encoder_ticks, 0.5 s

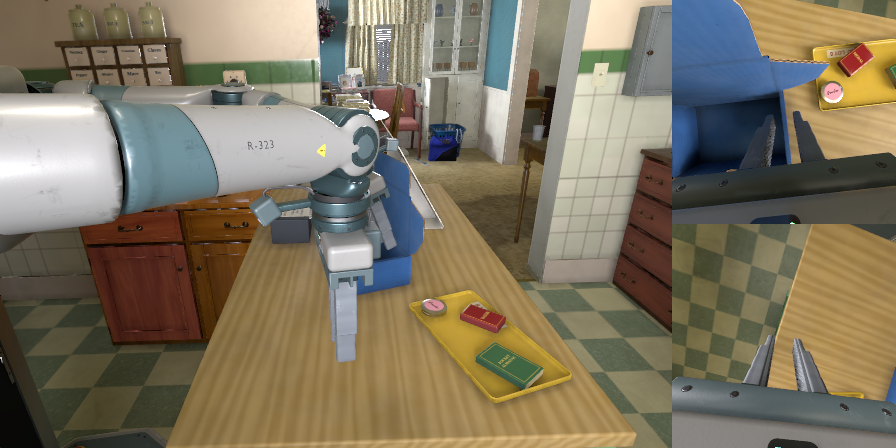R joints 102 52 -106 89 98 -84 35, 653 -388 172, 0 0 -100, -1 100 0, 29. L joints 89 6 -95 61 73 -74 70, 815 -5 126, 35 2 -94, 18 -98 5, 30. Torso joints 750. Base. Camera 585 -827 523, 13 91 -39, 99 -16 -3
3210,2634,840,3057,3159,1098,2446,29,3055,2112,967,2738,2880,1207,2839,30,750,0,0,2048

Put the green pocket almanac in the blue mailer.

3211,2634,840,3059,3159,1098,2447,29,3056,2115,968,2741,2879,1206,2840,30,750,0,0,2048
